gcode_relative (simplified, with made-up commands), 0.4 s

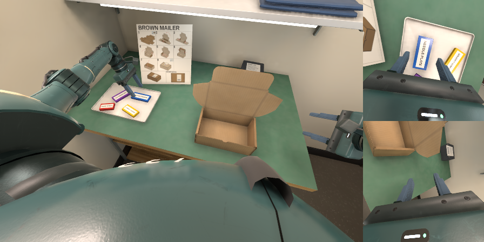R 501 -236 197, 63 44 -64, 67 10 73, 51. L 530 479 61, 5 -36 -93, -99 -12 0, 69. Base. Head 24 53. Camera 96 30 568, 54 24 -80, 41 -91 0

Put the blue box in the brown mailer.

T2 G91 G1 X-0.5 Y-4.7 Z-30.3 A-0.1 B0.0 C0.0 S57.9
